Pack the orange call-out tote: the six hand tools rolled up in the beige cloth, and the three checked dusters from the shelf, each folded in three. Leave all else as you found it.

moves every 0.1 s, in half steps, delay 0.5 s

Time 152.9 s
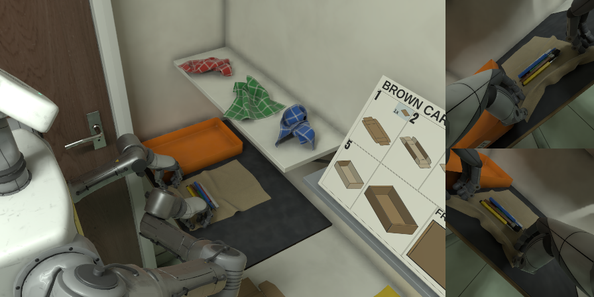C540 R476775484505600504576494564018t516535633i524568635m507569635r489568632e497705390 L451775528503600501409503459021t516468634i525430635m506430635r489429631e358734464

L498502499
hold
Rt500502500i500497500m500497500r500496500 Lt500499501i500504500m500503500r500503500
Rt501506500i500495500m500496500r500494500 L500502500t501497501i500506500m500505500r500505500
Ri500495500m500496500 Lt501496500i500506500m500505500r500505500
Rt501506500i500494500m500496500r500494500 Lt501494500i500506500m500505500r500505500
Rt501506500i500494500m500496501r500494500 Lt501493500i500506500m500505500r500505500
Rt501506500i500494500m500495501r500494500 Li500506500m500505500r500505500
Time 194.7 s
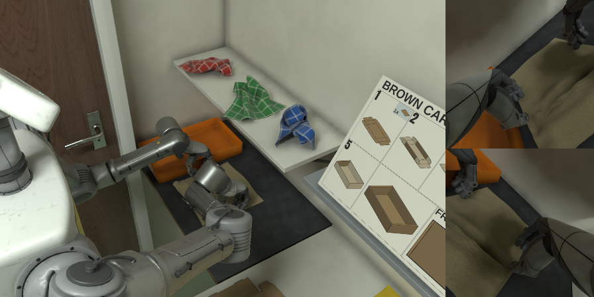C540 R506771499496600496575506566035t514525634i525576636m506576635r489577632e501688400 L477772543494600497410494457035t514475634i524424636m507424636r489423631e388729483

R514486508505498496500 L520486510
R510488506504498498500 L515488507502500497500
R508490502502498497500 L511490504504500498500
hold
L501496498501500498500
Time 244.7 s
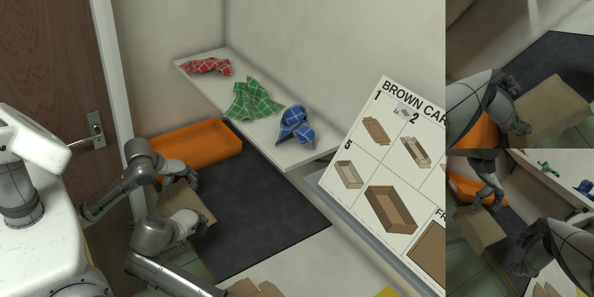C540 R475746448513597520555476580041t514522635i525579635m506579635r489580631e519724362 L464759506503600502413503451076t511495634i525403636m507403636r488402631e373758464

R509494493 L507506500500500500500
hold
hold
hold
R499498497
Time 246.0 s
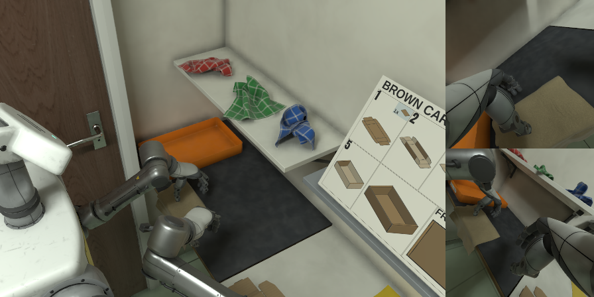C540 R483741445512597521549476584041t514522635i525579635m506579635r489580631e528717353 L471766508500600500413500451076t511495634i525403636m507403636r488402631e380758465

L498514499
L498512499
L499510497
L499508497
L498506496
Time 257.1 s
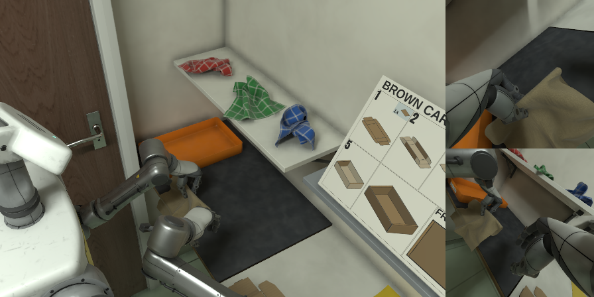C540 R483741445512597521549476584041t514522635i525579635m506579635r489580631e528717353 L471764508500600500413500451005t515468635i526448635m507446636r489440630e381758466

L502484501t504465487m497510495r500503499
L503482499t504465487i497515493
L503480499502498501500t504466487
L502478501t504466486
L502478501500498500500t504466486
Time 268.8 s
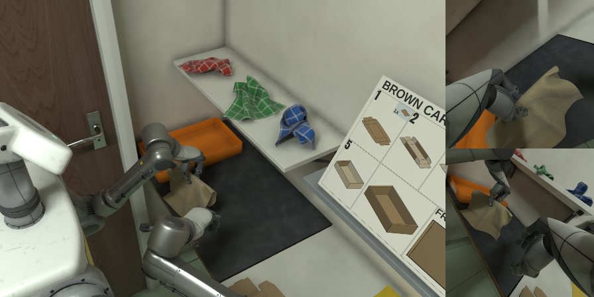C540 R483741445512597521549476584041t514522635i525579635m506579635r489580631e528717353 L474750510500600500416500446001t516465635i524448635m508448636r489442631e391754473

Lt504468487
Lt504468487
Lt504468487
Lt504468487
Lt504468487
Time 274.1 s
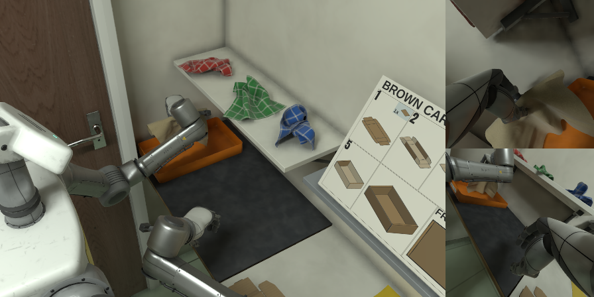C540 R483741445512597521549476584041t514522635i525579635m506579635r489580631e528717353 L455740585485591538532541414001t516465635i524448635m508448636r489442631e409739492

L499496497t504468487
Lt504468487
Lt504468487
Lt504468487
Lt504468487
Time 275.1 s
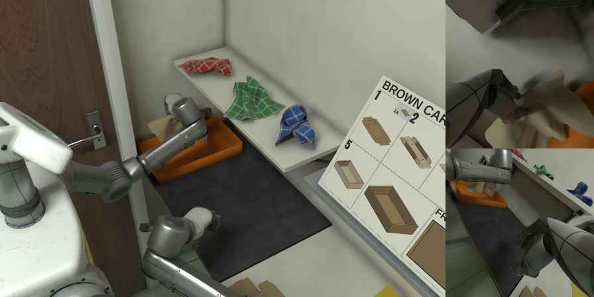C540 R483741445512597521549476584041t514522635i525579635m506579635r489580631e528717353 L454741590483591538536542417001t516465635i524448635m508448636r489442631e410737494

Lt504468487
Lt504468487
Lt504468487
Lt504468487
Lt504468487
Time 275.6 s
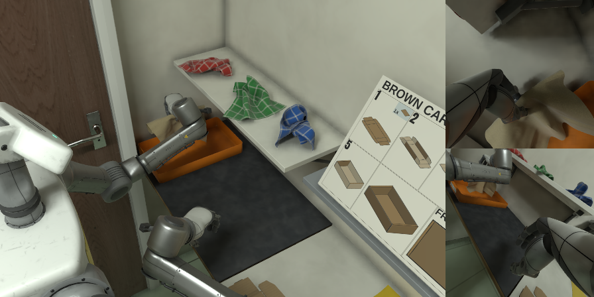C540 R483741445512597521549476584041t514522635i525579635m506579635r489580631e528717353 L454741590483591538536542417001t516465635i524448635m508448636r489442631e410737494

Lt504468487
Lt504468487
Lt504468487
Lt504468487
Lt504468487
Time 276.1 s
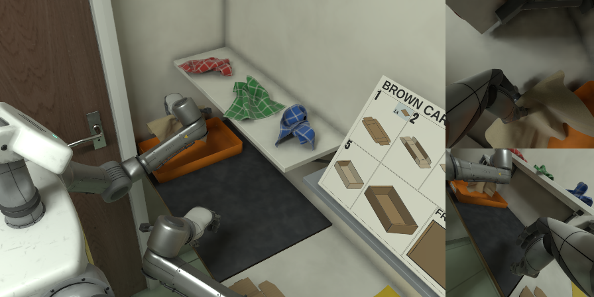C540 R483741445512597521549476584041t514522635i525579635m506579635r489580631e528717353 L454741590483591538536542417001t516465635i524448635m508448636r489442631e410737494

Lt504468487
Lt504468487
Lt504468487
Lt504468487
Lt504468487
Lt504468487
Lt504468487
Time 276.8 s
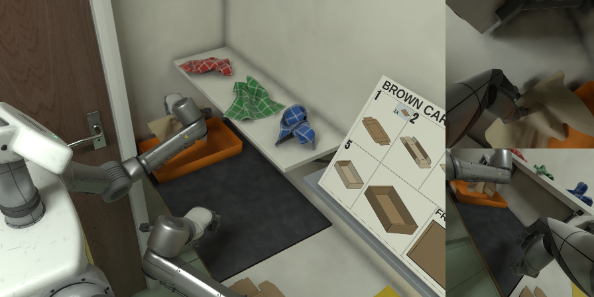C540 R483741445512597521549476584041t514522635i525579635m506579635r489580631e528717353 L454741590483591538536542417001t516465635i524448635m508448636r489442631e410737494

Lt504468487
Lt504468487
Lt504468487
Lt504468487
Lt504468487
Lt504468487
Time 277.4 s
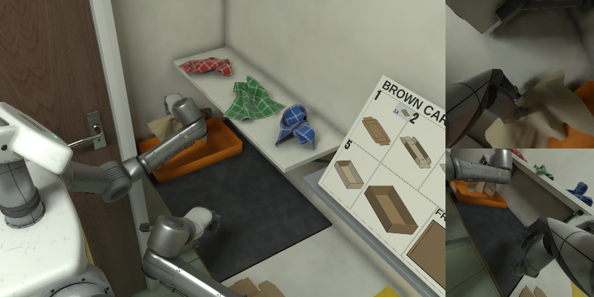C540 R483741445512597521549476584041t514522635i525579635m506579635r489580631e528717353 L454741590483591538536542417001t516465635i524448635m508448636r489442631e410737494

Lt504468487
Lt504468487
Lt504468487
Lt504468487
Lt504468487
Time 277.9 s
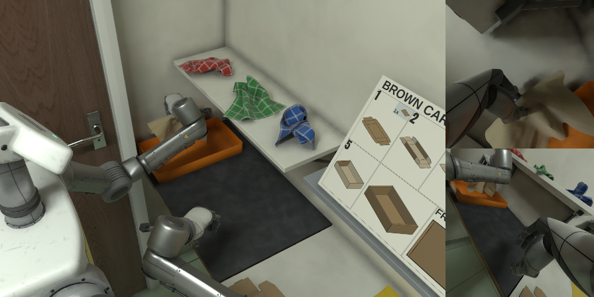C540 R483741445512597521549476584041t514522635i525579635m506579635r489580631e528717353 L454741590483591538536542417001t516465635i524448635m508448636r489442631e410737494

Lt504468487
Lt504468487
Lt504468487
Lt504468487
Lt504468487
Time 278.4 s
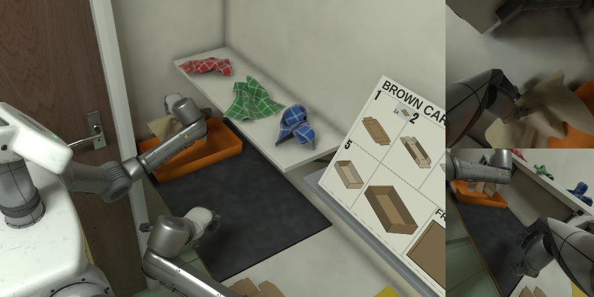C540 R483741445512597521549476584041t514522635i525579635m506579635r489580631e528717353 L454741590483591538536542417001t516465635i524448635m508448636r489442631e410737494

Lt504468487
Lt504468487
Lt504468487
Lt504468487
Lt504468487
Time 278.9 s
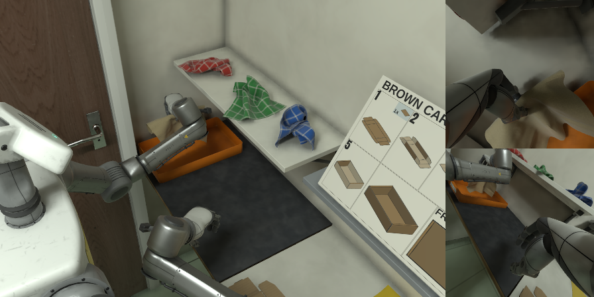C540 R483741445512597521549476584041t514522635i525579635m506579635r489580631e528717353 L454741590483591538536542417001t516465635i524448635m508448636r489442631e410737494

Lt504468487
Lt504468487
Lt504468487
Lt504468487
Lt504468487
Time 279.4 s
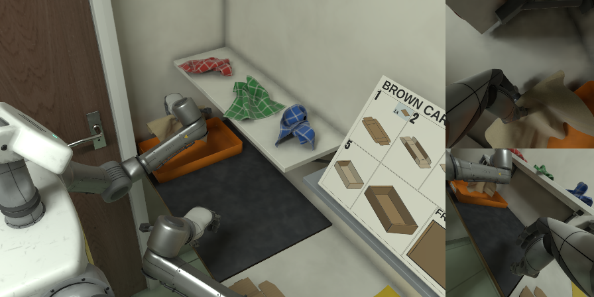C540 R483741445512597521549476584041t514522635i525579635m506579635r489580631e528717353 L454741590483591538536542417001t516465635i524448635m508448636r489442631e410737494

Lt504468487
Lt504468487
Lt504468487
Lt504468487
Lt504468487
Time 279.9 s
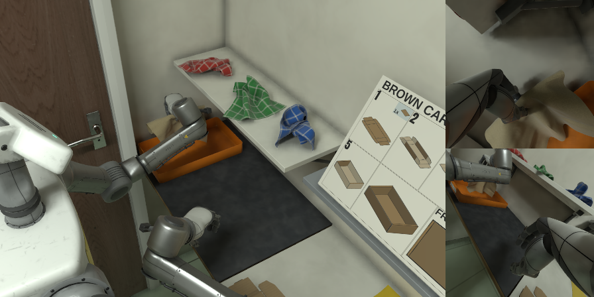C540 R483741445512597521549476584041t514522635i525579635m506579635r489580631e528717353 L454741590483591538536542417001t516465635i524448635m508448636r489442631e410737494

Lt504468487
Lt504468487
Lt504468487
Lt504468487
Lt504468487
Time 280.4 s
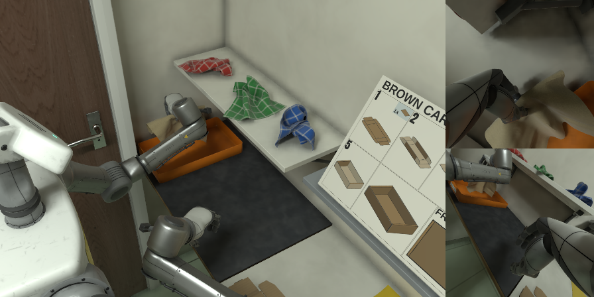C540 R483741445512597521549476584041t514522635i525579635m506579635r489580631e528717353 L454741590483591538536542417001t516465635i524448635m508448636r489442631e410737494

Lt504468487
Lt504468487
Lt504468487
Lt504468487
Lt504468487
Lt504468487
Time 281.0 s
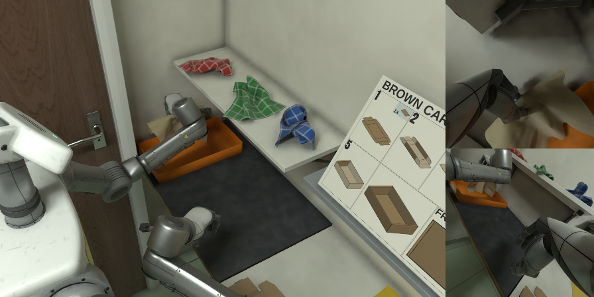C540 R483741445512597521549476584041t514522635i525579635m506579635r489580631e528717353 L454741590483591538536542417001t516465635i524448635m508448636r489442631e410737494

Lt504468487
Lt504468487
Lt504468487
Lt504468487
Lt504468487
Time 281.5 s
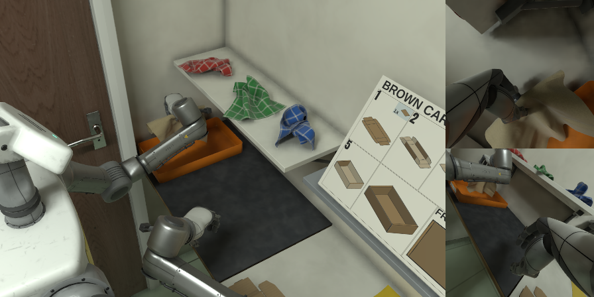C540 R483741445512597521549476584041t514522635i525579635m506579635r489580631e528717353 L454741590483591538536542417001t516465635i524448635m508448636r489442631e410737494

Lt504468487
Lt504468487
Lt504468487
Lt504468487
Lt504468487
Lt504468487
Lt504468487
Lt504468487
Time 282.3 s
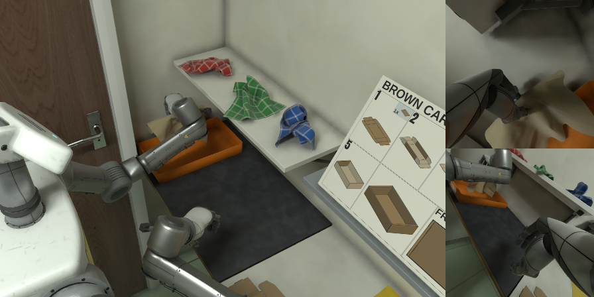C540 R483741445512597521549476584041t514522635i525579635m506579635r489580631e528717353 L454741590483591538536542417001t516465635i524448635m508448636r489442631e410737494

Lt504468487
Lt504468487
Lt504468487
Lt504468487
Lt504468487
Lt504468487
L501496491t504468487
L504498486t504468487
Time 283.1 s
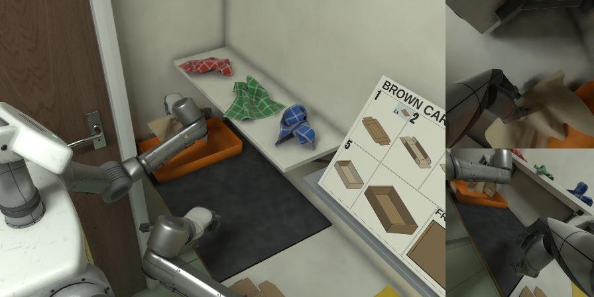C540 R483741445512597521549476584041t514522635i525579635m506579635r489580631e528717353 L454741590483591538536542417001t516465635i524448635m508448636r489442631e410737494

L506500483498498499500t504468487
L507500481t504468487
L505498480498498499500t504468487
L505498480t504468487
L506500478498498499500t504468487
L507500476t504468487
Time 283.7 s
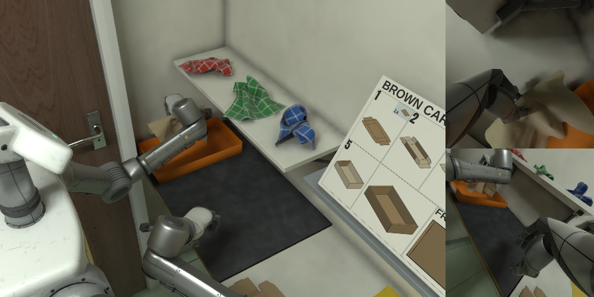C540 R483741445512597521549476584041t514522635i525579635m506579635r489580631e528717353 L454741589483591538536542417001t516465635i524448635m508448636r489442631e410738493

L509500477498498499500t504468487
L509502477497498498500t504468487
L508502479t504468487
L506502478497498501500t504468487
L508502479497498501500t504468487
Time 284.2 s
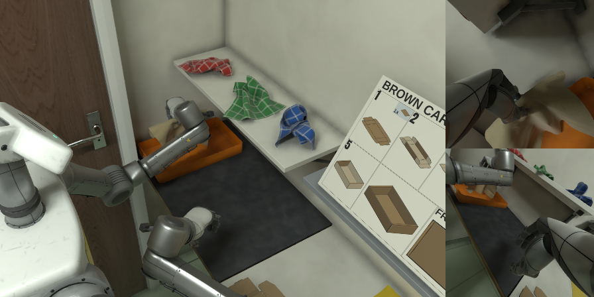C540 R483741445512597521549476584041t514522635i525579635m506579635r489580631e528717353 L456742584483592536538540417001t516465635i524448635m508448636r489442631e412740490

L509502482498498499500t504468487
L508502484498498499500t504468487e504500498
L506504483498498499500t504468487
L506504483497498498500t504468487
L507506481t504468487
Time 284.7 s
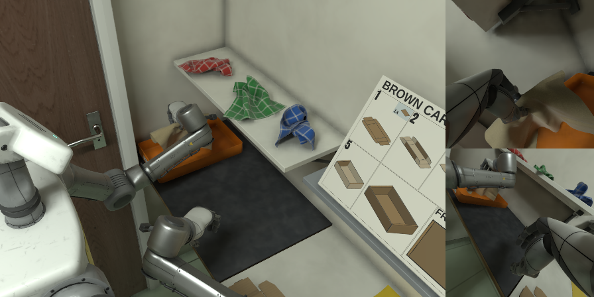C540 R483741445512597521549476584041t514522635i525579635m506579635r489580631e528717353 L458744578484593534540538416001t516465635i524448635m508448636r489442631e414741488

L509506482t504468487
L509508482498498499500t504468487
L508510484497498498500t504468487
L508510484t504468487
L506510483498500499500t504468487
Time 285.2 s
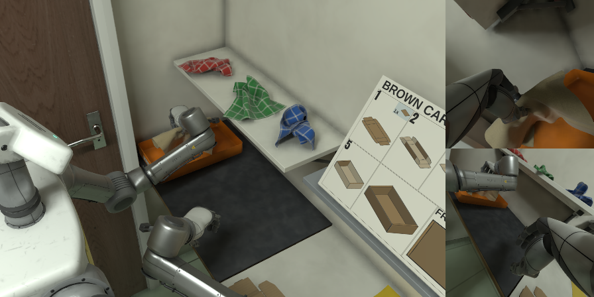C540 R483741445512597521549476584041t514522635i525579635m506579635r489580631e528717353 L460745575484593532541536416000t516465635i524448635m508448636r489442631e415742486

L506508483498498499500t504468487
L508508484497498498500t504468487
L507508485t504468487
L507510485497500501500t504468487
L507510485497498501500t504468487
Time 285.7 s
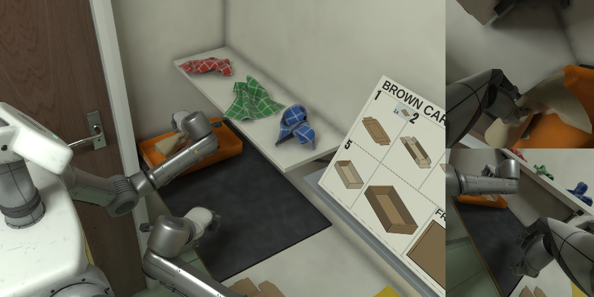C540 R483741445512597521549476584041t514522635i525579635m506579635r489580631e528717353 L463749570485594530543533416001t516465635i524448635m508448636r489442631e417743483

L507510485497498498500t504468487
L505510487t504468487
L505510487497500498500t504468487
L507510485497500498500t504468487
L507512485497498498500t504468487
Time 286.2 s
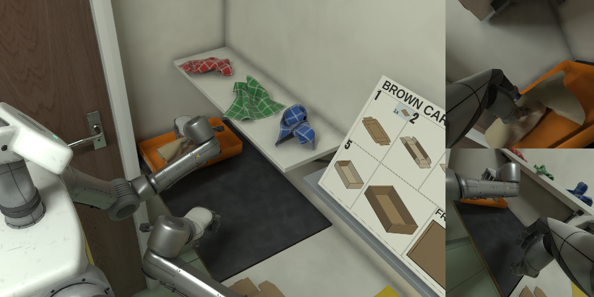C540 R483741445512597521549476584041t514522635i525579635m506579635r489580631e528717353 L465753566485595527544531415001t516465635i524448635m508448636r489442631e418744480

L505512487t504468487
L505510487498500499500t504468487
L504510489497500498500t504468487
L504508489t504468487
L503506490498500499500t504468487
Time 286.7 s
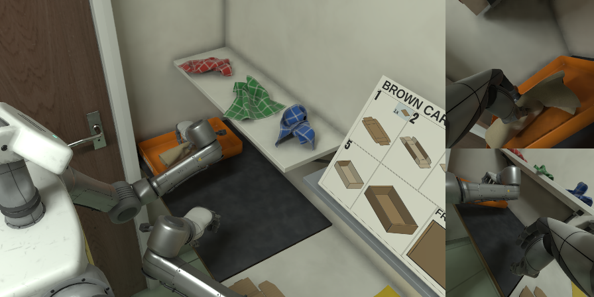C540 R483741445512597521549476584041t514522635i525579635m506579635r489580631e528717353 L467756563487596524545528415001t516465635i524448635m508448636r489442631e420745478

L502504492498500499500t504468487
L501502494t504468487
Lt504468487
Lt504468487
Lt504468487
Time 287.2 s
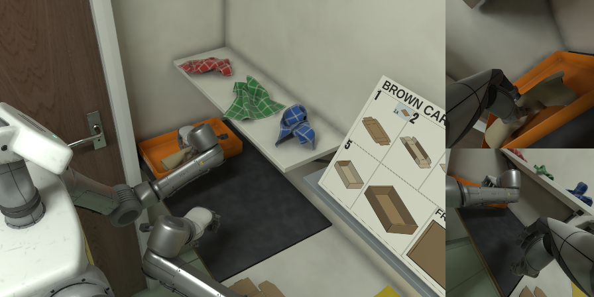C540 R483741445512597521549476584041t514522635i525579635m506579635r489580631e528717353 L468760561488597522546525415001t516465635i524448635m508448636r489442631e420746476

Lt504468487
Lt504468487
Lt504468487
Lt504468487
Lt504468487
